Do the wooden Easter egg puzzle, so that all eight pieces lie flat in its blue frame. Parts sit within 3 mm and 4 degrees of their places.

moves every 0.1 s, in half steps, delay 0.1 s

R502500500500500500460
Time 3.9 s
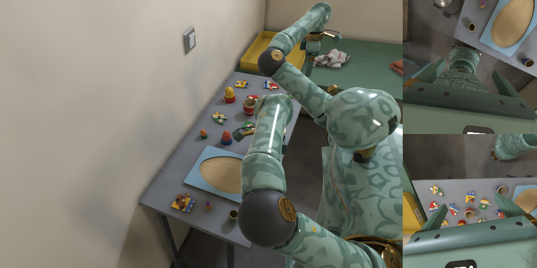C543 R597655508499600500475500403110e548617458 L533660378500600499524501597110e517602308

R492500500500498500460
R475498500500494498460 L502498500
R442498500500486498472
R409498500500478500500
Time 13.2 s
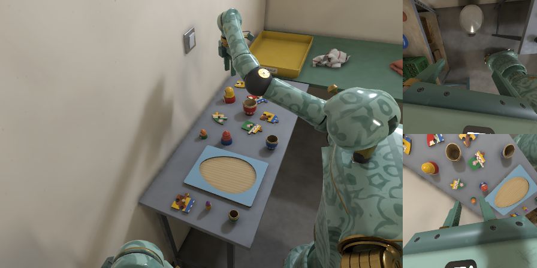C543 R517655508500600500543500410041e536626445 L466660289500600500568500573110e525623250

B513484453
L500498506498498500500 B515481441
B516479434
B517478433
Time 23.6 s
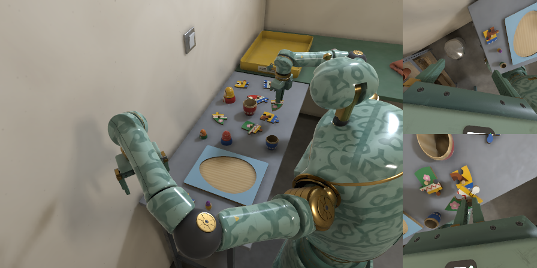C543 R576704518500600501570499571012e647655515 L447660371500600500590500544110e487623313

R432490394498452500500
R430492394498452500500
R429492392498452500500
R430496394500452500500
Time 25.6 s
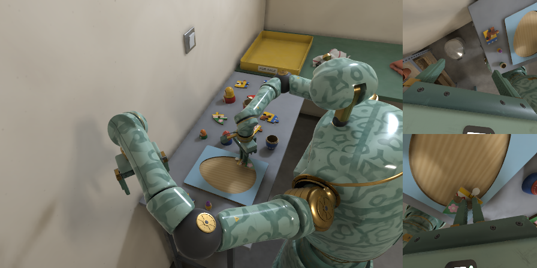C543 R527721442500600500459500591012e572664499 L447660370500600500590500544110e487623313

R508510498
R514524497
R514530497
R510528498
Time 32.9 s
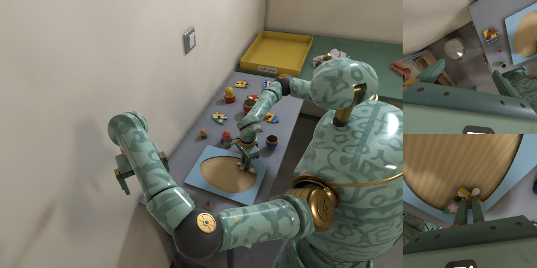C543 R529729442499600501457499590012e574668500 L447660370500600500590500544110e487623313

R503500497
hold
hold
hold
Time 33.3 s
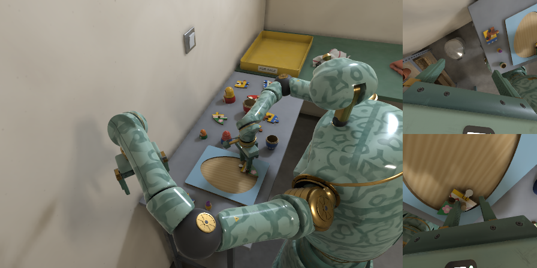C543 R529729442500600500458500591041e574668500 L447660370500600500590500544110e487623313

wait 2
R504496499
R504492499
R502488500
R500488500
R500492498
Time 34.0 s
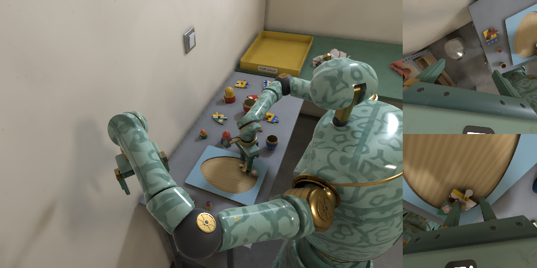C543 R529728442500600500458500591042e574668500 L447660370500600500590500544110e487623313

hold
hold
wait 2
R498498507
R495498514500498500500
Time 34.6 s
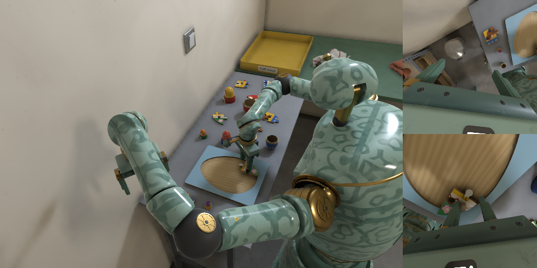C543 R529727442500600500458500591042e574667500 L447660370500600500590500544110e487623313

R494498516
R495500514
R498504507
R500510502
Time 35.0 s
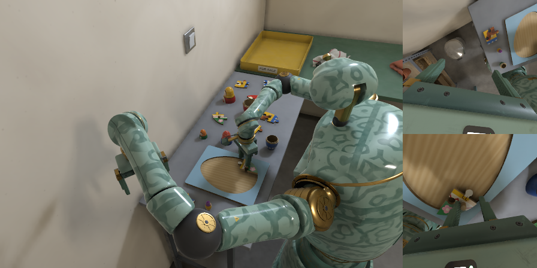C543 R528727445500600500457500590042e575666501 L447660370500600500590500544110e487623313

R502512500
R502512500
R502510500
R502510500
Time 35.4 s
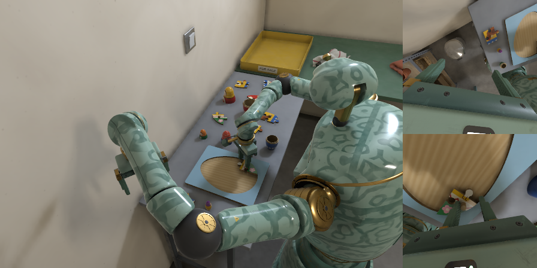C543 R528729445500600500457500590042e575668501 L447660370500600500590500544110e487623313

R502514500
R502518500
hold
hold
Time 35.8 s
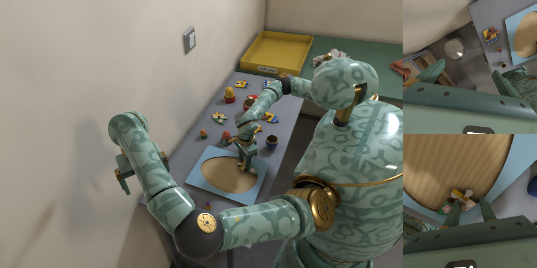C543 R528729445500600501457499590042e575667501 L447659370500600500590500544110e487623313

hold
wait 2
R502506500
R502496500500500500500e502506501
R500492498505500503500
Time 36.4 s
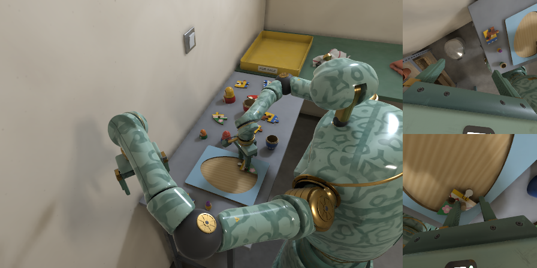C543 R528729445500600501457499590042e575667501 L447660370500600500590500544110e487623313

R499486496515500509500
R499484496524500513500
R500482498528500513500
R501480498531500515500
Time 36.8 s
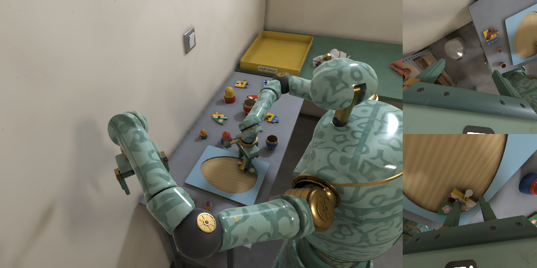C543 R528727445494599514457485589042e572665499 L447659370500600500590500544110e487623313

R503474495533500514500e463446466
R503472495533500514500e458434455
R501474496531500515500e460430450
R501480496526500512500e467440453
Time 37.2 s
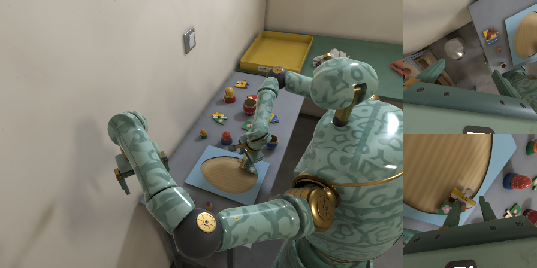C543 R528722444483592536460460583042e564654491 L447660370500600500590500544110e487623313

R501484498521500509500e475448457
R503494497512500505500e484468471
R501504498
R500510500
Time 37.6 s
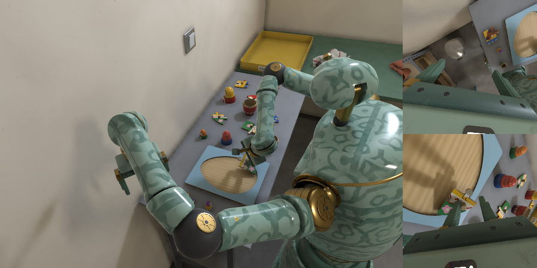C543 R528720444477585547463447577042e558643483 L447660370500600500590500544110e487623313

R500512500
R502512500
R502516500
R500522500
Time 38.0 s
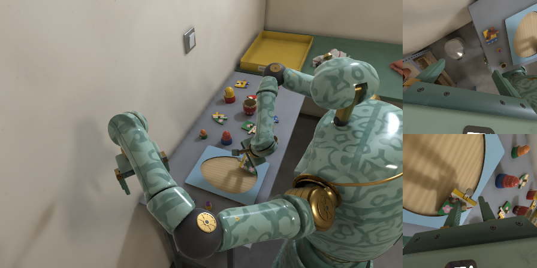C543 R528721444478586547463448577039e558644482 L447659370500600500590500544110e487623313

R500526502
R500528502
R502532501
R502532501
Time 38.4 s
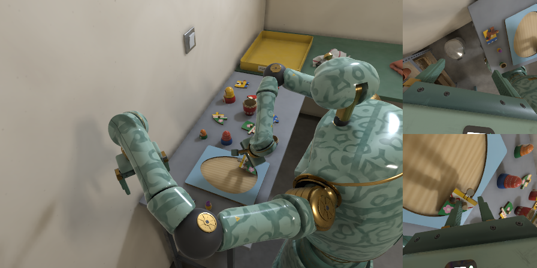C543 R528722444479587545462450578036e559645483 L447659370500600500590500544110e487623313

R496498501500500502495 L498500500
hold
hold
hold
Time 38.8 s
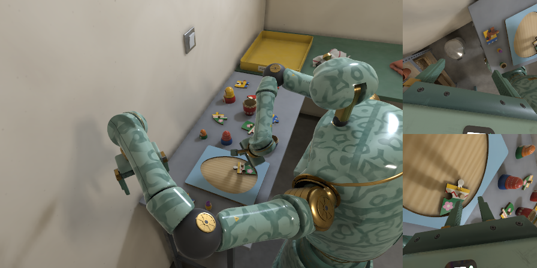C543 R528722443479587544462451579037e559645484 L447659370500600500590500544110e487623313

hold
R500498498491502496505 L502500500
R497498497479502491500
R497500495472500487500
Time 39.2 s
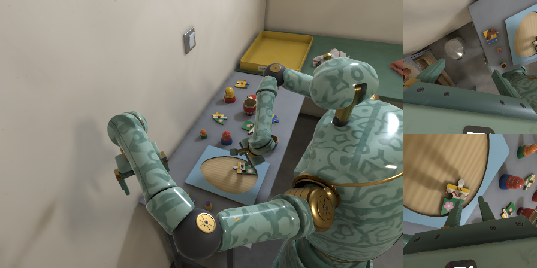C543 R527722443481590540461455581042e559646485 L447660370500600500590500544110e487623313

R497500495467500486500
R496502493465500484500
R496506493465500484500
R496506493467500484500
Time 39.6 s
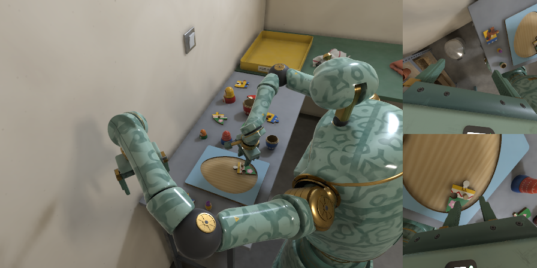C543 R526722442492598517458481589042e566651493 L447660370500600500590500544110e487623313

R496506493470500487500
R499504494482500492500
hold
hold
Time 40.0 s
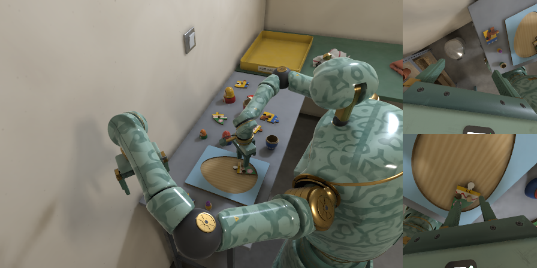C543 R526723440500600500457500590042e570658498 L447660371500600500590500544110e487623313

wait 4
R500500500
hold
hold
R502500500
hold
hold
R500512498
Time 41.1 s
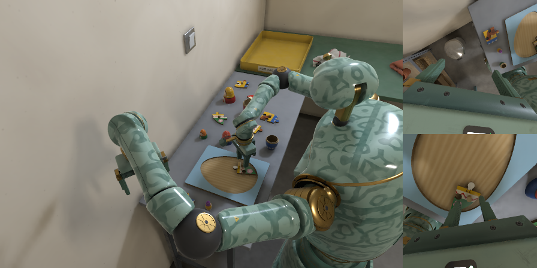C543 R526724440500600500457500590042e570658498 L447660371500600500590500544110e487623313

R500522498
R501524498
R501518498
hold
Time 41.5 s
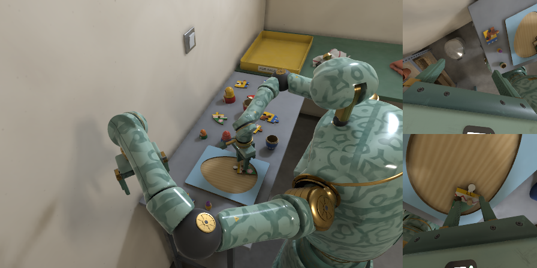C543 R525728440500600500457500590042e570660497 L447660371500600500590500544110e487623313

R500502500
hold
R502500500500500500460
R502498500500500500460
R502498500500500500469
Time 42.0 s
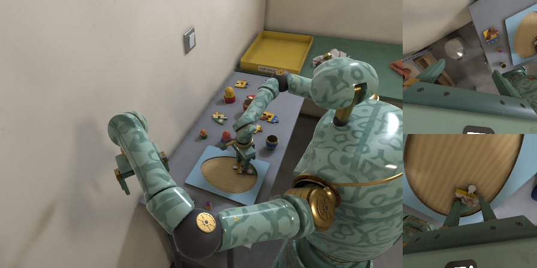C543 R525729440500600500457500590031e569661497 L447660371500600500590500544110e487623313

hold
hold
hold
R505498503500508500500
R511498503500518500500
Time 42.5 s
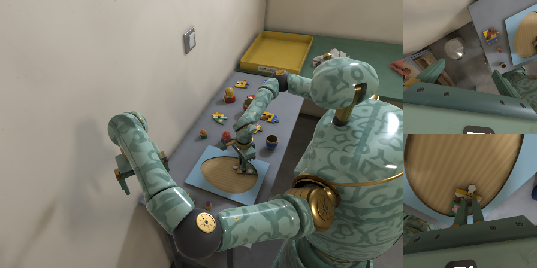C543 R526728440500600500458500591012e570661497 L447660370500600500590500544110e487623313

R517498504500526500500
R520498505500530500500
R518500506500528500500
R514500505500524500500
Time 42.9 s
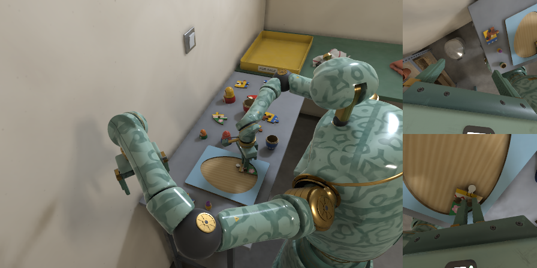C543 R529728441500600500476500597012e572662499 L447660370500600500590500544110e487623313

R509500504500516500500
R507500502500508500500
hold
hold
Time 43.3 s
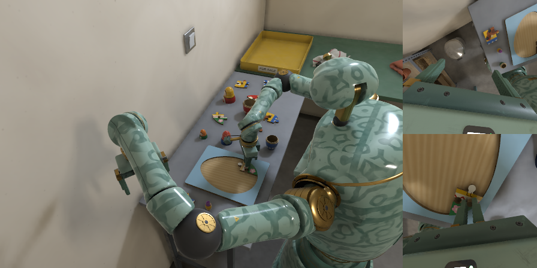C543 R531728442500600500486500599012e573663500 L447660370500600500590500544110e487623313

hold
R501500498500500500530
hold
hold
R500498500
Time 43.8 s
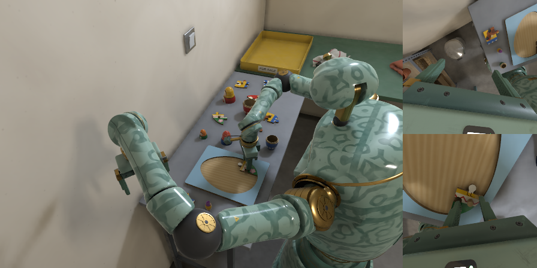C543 R531729442500600500486500599042e573663500 L447660370500600500590500544110e487623313

R500490500
R500474500
R503462512500492500500
R507454529500478500500
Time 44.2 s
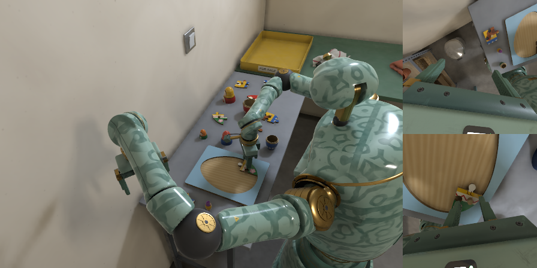C543 R531725442500600500485500599042e573662500 L447660370500600500590500544110e487623313

R511454559500458500500
R515460593500436498500
R521472614501420498500
R523480622502412500500
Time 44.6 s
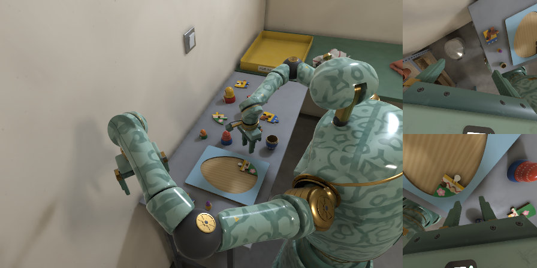C543 R533717457500600500451500587042e582653507 L447660370500600500590500544110e487623313

R524484626502410500500
R524486628501410498500
R523492624501412498500
R521498614502418500500
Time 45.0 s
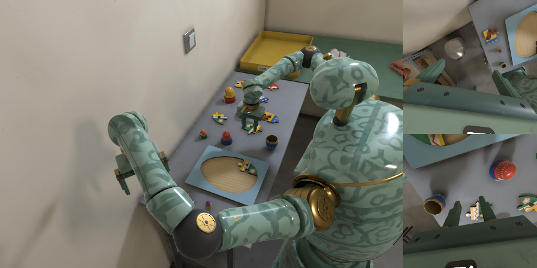C543 R537714484500600500408500539042e600645515 L447660370500600500590500544110e487623313

R518506596502430500500
R515516575502444500500
R508522549502462500500
R504524524502482500500
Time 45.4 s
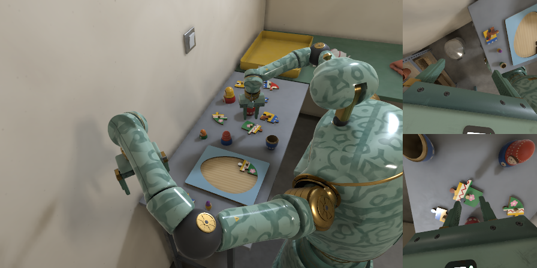C543 R541716503500600500400500493042e610644517 L447660371500600500590500544110e487623313

R501518506
hold
hold
R502498500500500500500
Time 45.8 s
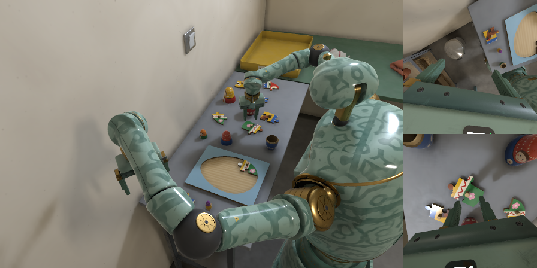C543 R541719504500600500401500489042e610646517 L447660371500600500590500544110e487623313

hold
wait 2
R505512497
R511526495
R511540495
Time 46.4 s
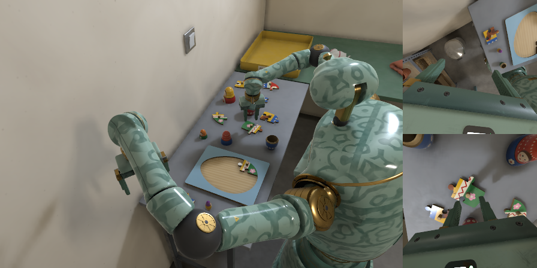C543 R542721504500600500401500489042e611646517 L447660370500600500590500544110e487623313

R508546498
R502536500
R500520500
R502508500
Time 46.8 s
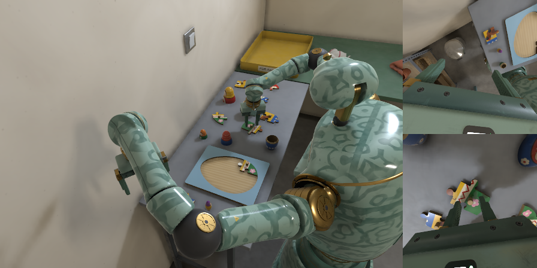C543 R543729504500600500401500489042e611650518 L447660371500600500590500544110e487623313

hold
hold
R500498498500500500460
R500498498500500500460
